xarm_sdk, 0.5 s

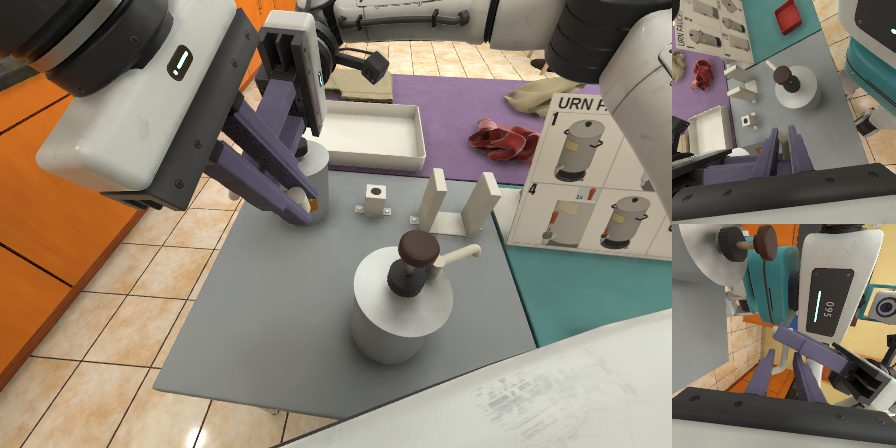R 358 -6 296, -79 51 -34, -30 17 94, 34. L 334 -43 286, 12 -45 -88, -81 47 -35, 18. Base. Head -17 50. Camera 144 -23 475, 61 -19 -77, -30 -96 0
right.set_servo_cartesian([358.3, -5.6, 295.8, 110.2, 0.9, -122.4])
right.set_gripper_position(223)
left.set_servo_cartesian([333.6, -42.8, 286.2, -158.4, -18.0, -127.2])
left.set_gripper_position(120)
base.move(0.0, 0.0, 0.0)
head.move(-17.3, 49.9)

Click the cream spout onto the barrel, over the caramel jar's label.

right.set_servo_cartesian([381.9, -40.6, 318.2, 112.9, 2.6, -118.9])
left.set_servo_cartesian([333.5, -42.9, 286.3, -158.4, -17.9, -127.2])
left.set_gripper_position(0)
base.move(0.1, 0.0, 0.0)
head.move(-17.1, 49.8)
